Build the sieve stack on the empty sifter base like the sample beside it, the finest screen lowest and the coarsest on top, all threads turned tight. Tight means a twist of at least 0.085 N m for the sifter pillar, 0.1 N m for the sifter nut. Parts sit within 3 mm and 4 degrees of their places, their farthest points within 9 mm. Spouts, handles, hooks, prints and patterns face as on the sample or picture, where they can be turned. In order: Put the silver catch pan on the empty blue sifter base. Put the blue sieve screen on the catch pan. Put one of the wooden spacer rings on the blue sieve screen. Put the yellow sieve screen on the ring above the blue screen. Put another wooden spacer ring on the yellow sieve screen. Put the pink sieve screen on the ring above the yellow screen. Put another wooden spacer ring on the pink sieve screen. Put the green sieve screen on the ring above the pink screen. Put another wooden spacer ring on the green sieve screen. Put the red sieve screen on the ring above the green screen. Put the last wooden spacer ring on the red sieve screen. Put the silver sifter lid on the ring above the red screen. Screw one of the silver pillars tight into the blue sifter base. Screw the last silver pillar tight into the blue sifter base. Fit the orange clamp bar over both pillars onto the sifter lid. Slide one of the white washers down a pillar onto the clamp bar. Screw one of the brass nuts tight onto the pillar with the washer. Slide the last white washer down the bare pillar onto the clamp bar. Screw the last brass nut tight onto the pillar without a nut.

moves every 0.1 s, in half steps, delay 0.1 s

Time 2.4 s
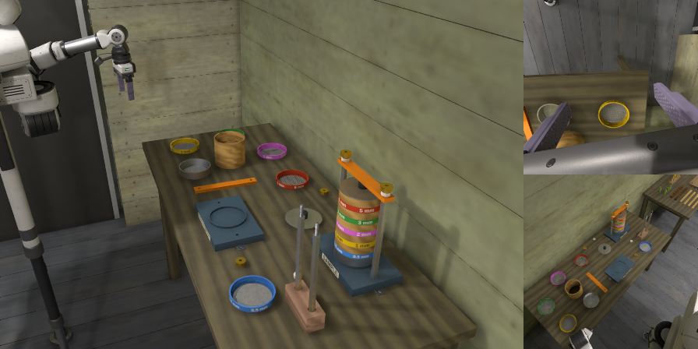C529 R364661700500600500447500585110e280625683

hold
R500494500
R500480500e500482500
R500462500e500464500
R500450500e500450500
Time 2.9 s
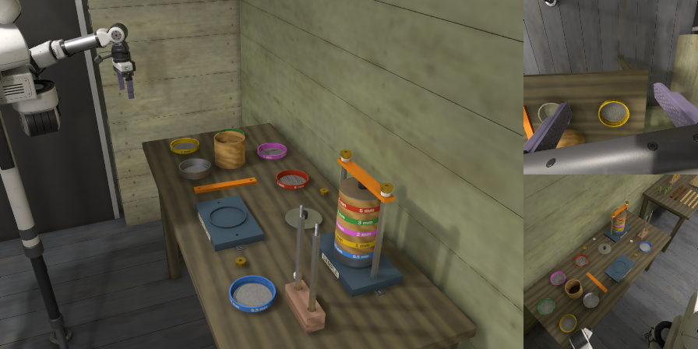C529 R365658700500600500447500585110e280624683

R500448500e500450500
R500450500e500450500
R500460500e498456500
R500478500e498472500
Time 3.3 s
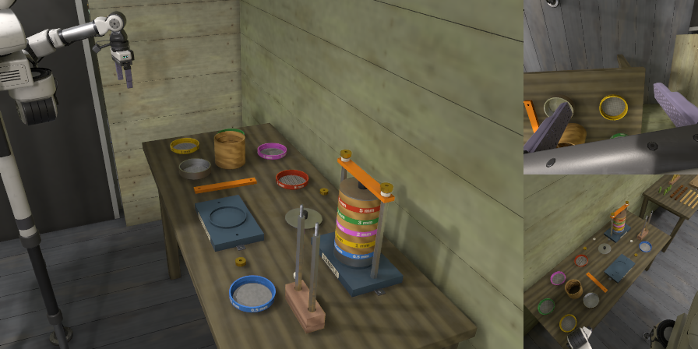C529 R365648700500600500447500585110e280614683

hold
hold
hold
hold
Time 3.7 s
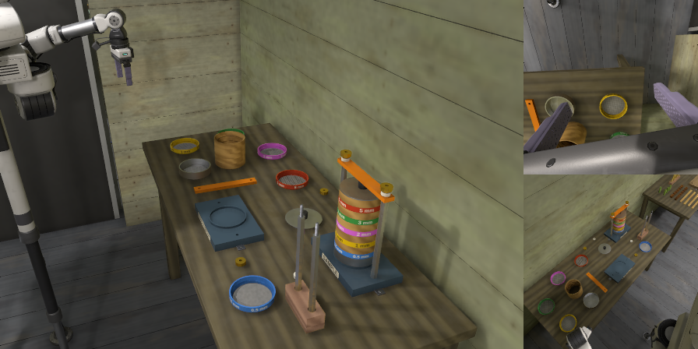C529 R365646700500600500447500585110e280611683

hold
R501484498e500472492
R509474494500500500460e503452487
R530490479500500500460e520460497
R553524465500502500460e536488514
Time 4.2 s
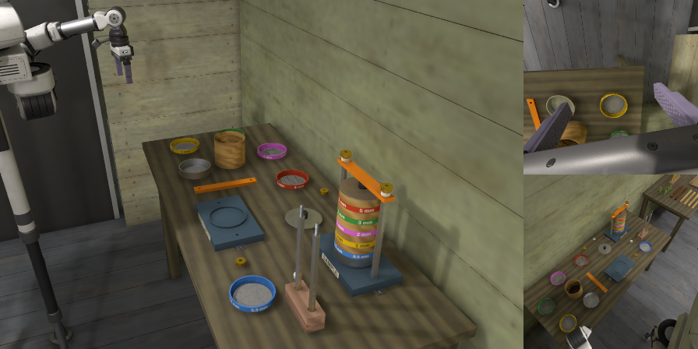C529 R365644700500600500447500585110e280606682

R570552455500504500460
R573566452500502500460
R572570448500502500460
R572570448500502500460
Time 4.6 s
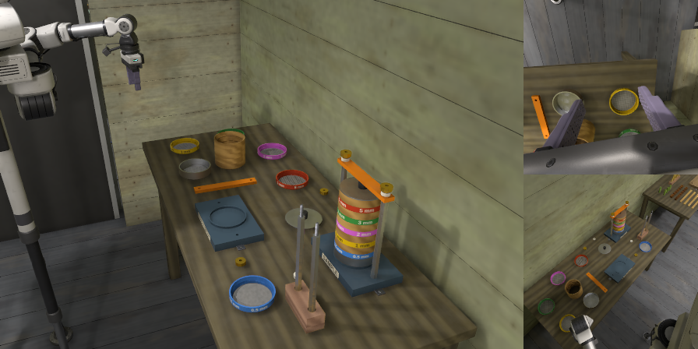C529 R377652692500600500448500586064e289606686

R575570450
R575570450500502498500
R575570450
R573570450500502498500
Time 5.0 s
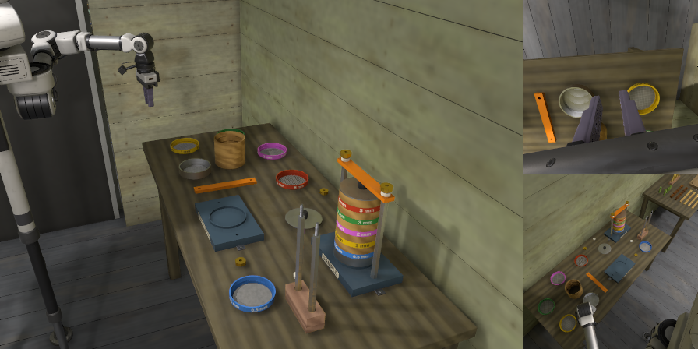C529 R392666682499600500449500586024e303610691

R573570450500502500500
R573570450500504500500
R575570450
R575570450500502498500
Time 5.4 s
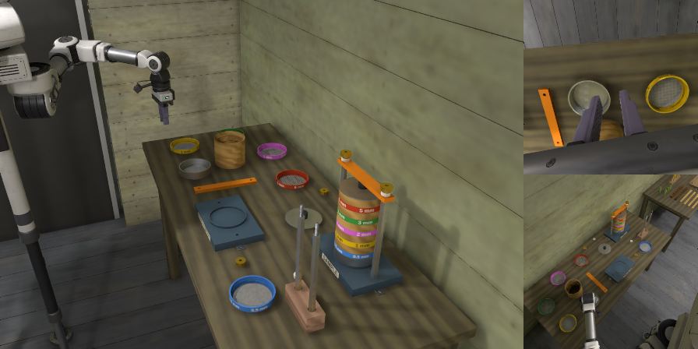C529 R407680672499600500451500587024e321616695

R575570450500502498500
R573570452
R575570450500502498500
R573568450
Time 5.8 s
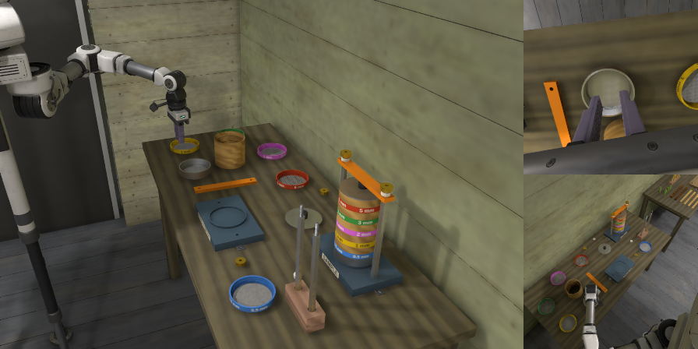C529 R422695662499600499452500588024e339623694

R569566453500502500500
R560562459500502500500
R541554472
R519542485
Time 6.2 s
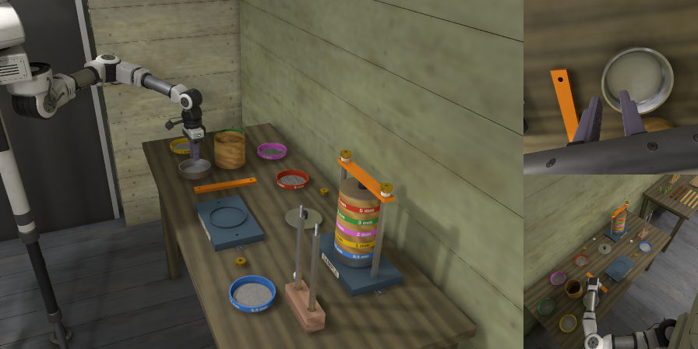C529 R436708653499600499453500588024e356631689

R505522497
R502508500
hold
hold
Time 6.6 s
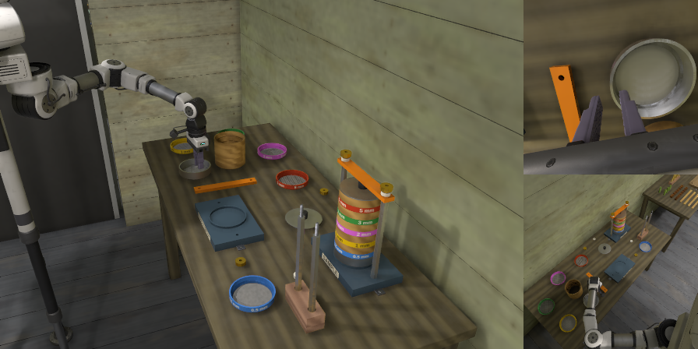C529 R439714651500600499453500588024e359634687

hold
R501514504
R503528505
R503538503
R502538501
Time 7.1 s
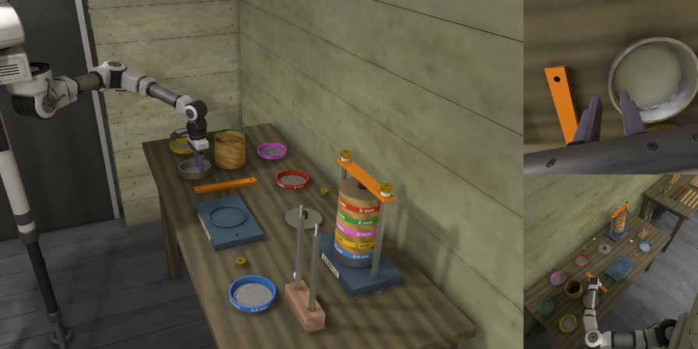C529 R439718652499600499453500589024e359636687

R502538500
R500534500
R500520502
hold
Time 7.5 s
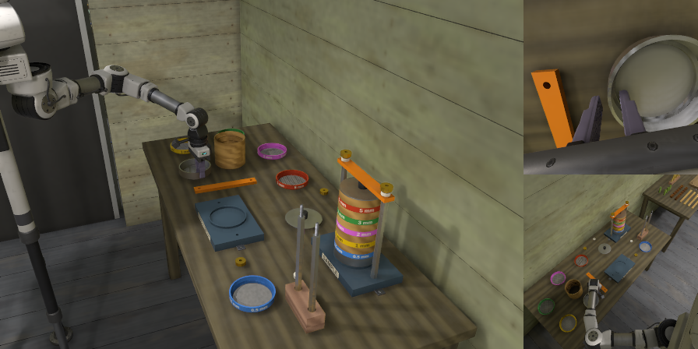C529 R439725652499600499454500589024e361639686

hold
R500500500500500500476
hold
hold
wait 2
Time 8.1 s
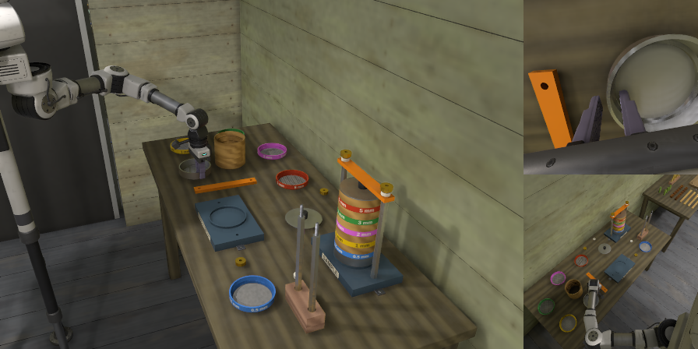C529 R439725652500600499454500589021e360640686

hold
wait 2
R500496500
R500484498
R503468493500502500500
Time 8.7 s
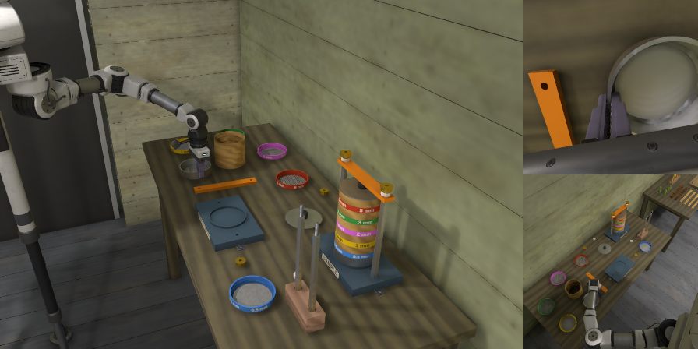C529 R439725652499600499453500589004e361640686

R511454469502506500500
R521452440502508500500
R529464411500512500500
R536478397500514500500e565504460
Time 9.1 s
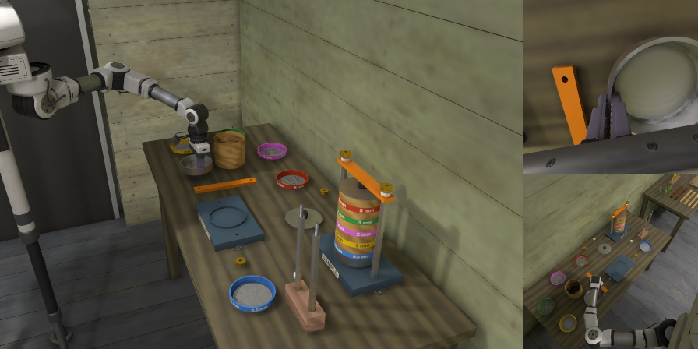C529 R441718646500600500456500590004e363636685

R538486390500514500500e575504450
R538488389500514500500e572506446
R540486388500516500500e572500440
R538488389500516500500
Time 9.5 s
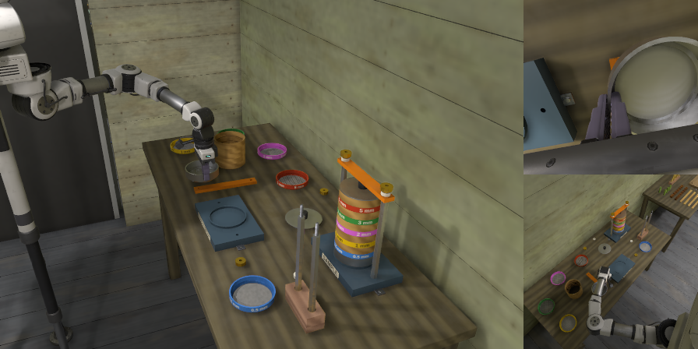C529 R449714625500600500465500594004e377636676

R538488390500516500500
R538486389500514500500
R538486389500514498500
R538486389500514498500
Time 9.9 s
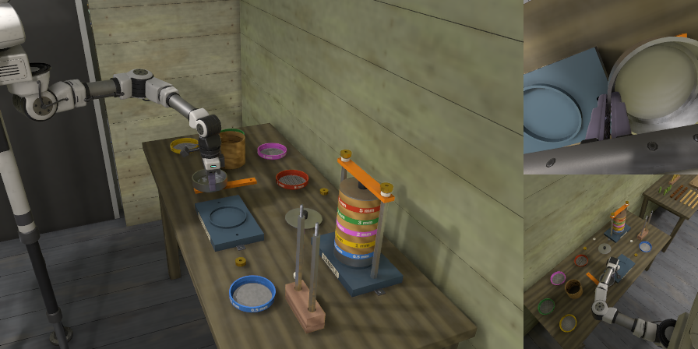C529 R457712603499600499475500597004e391636662

R538488390500514500500
R538488390500514500500
R538488390500516500500
R536488397500514498500
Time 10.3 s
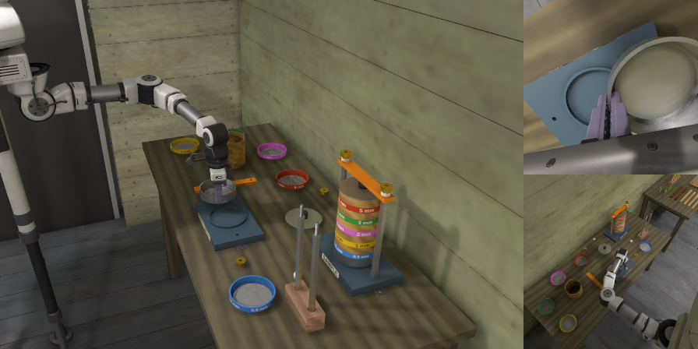C529 R465709581499600499485501599004e403636644

R528502417500512498500
R520516444
R510522473502504500500
R504516491
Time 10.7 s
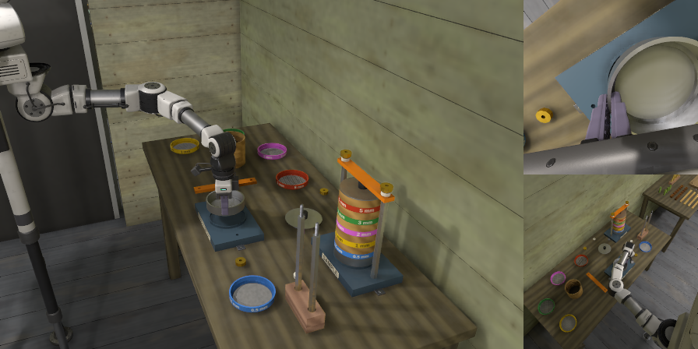C529 R471710563500600499493501600004e409637628

R500514500
R500512502
R500508500
R500502500
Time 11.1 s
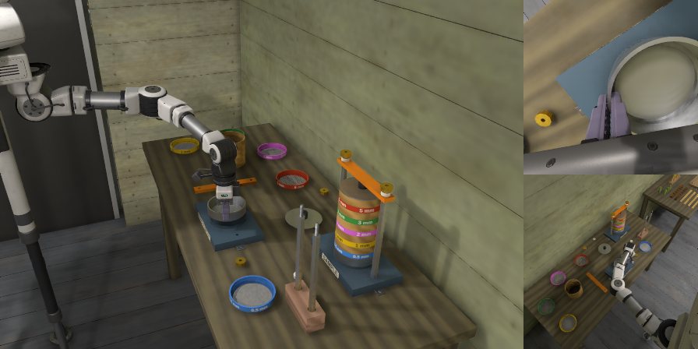C529 R471713562500600500494500600004e409639625

hold
hold
R500504502
R500508502502500500500
R501512504
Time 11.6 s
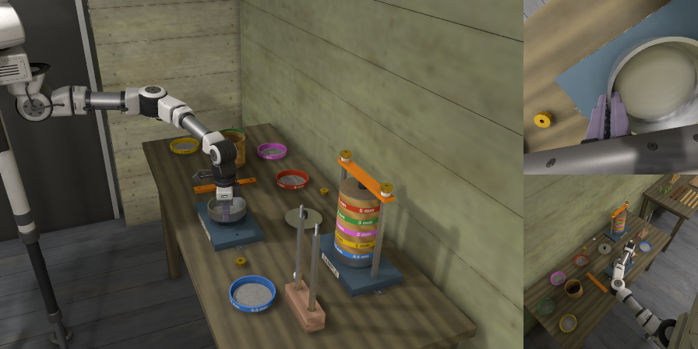C529 R472714562500600500494500600004e409639625

R500510502504500501500
R500510502
R500510500
R500512502
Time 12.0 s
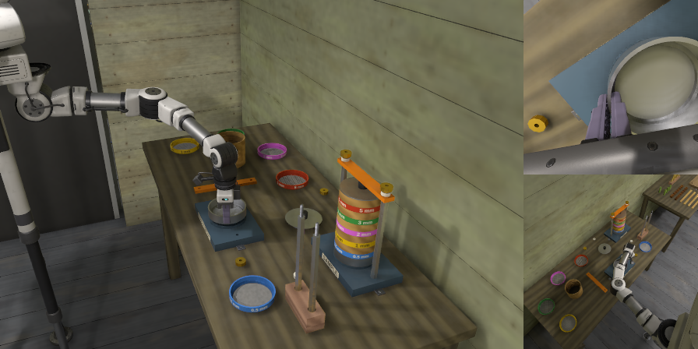C529 R472716563499600502494498600004e409640624

R500512500500500500516
R500508500
hold
hold
